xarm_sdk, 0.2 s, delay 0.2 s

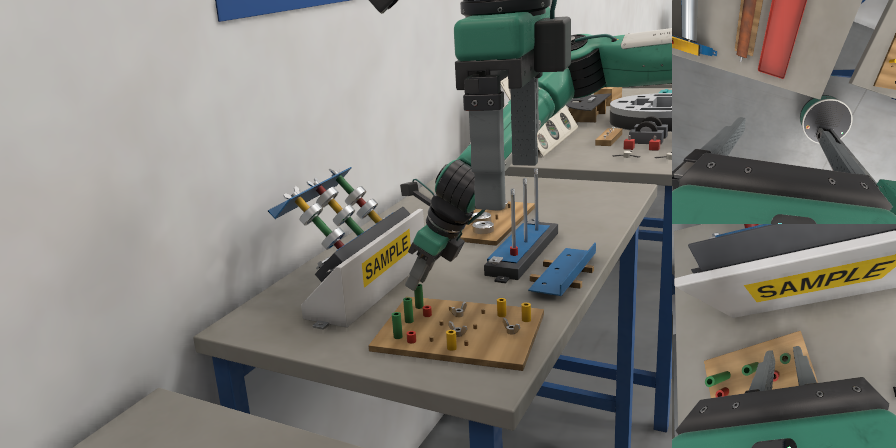R 705 -23 70, 47 -5 -88, -11 -99 0, 28. L 392 580 453, 0 0 -100, 0 -100 0, 110. Base. Camera 264 1134 611, 43 -84 -32, -90 -43 -10
right.set_servo_cartesian([705.3, -22.6, 69.8, -179.9, -27.9, -6.6])
right.set_gripper_position(214)
left.set_servo_cartesian([391.9, 579.7, 452.8, 179.9, 0.1, 0.0])
left.set_gripper_position(850)
base.move(0.0, 0.0, 0.0)

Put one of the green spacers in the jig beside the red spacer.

right.set_servo_cartesian([704.1, -21.8, 33.2, -179.8, -27.9, -6.6])
left.set_servo_cartesian([392.0, 579.9, 452.8, 180.0, 0.0, 0.0])
